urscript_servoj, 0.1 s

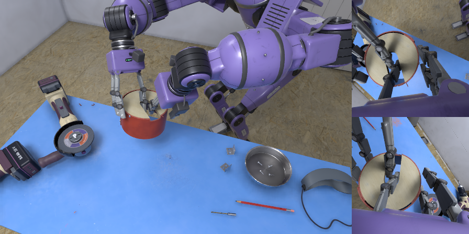R joints 124 22 -47 55 -99 74 -35, 743 265 223, 19 60 -78, 98 -5 20, 57. L joints -28 128 65 78 -43 72 -84, 658 287 206, 13 -45 -88, -98 7 -18, 50. Torso joints 259. Camera 839 743 740, -29 -58 -76, -89 45 0
servoj([2.1616, 0.3777, -0.8230, 0.9619, -1.7314, 1.2862, -0.6053]) # right
rq_move(141) # right
servoj([-0.4885, 2.2414, 1.1291, 1.3649, -0.7548, 1.2612, -1.4607]) # left
rq_move(156) # left
set_torso([0.259])

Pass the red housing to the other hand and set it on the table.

servoj([2.1631, 0.3757, -0.8217, 0.9577, -1.7288, 1.2879, -0.5975]) # right
rq_move(185) # right
servoj([-0.4863, 2.2338, 1.1303, 1.3765, -0.7587, 1.2495, -1.4584]) # left
rq_move(132) # left
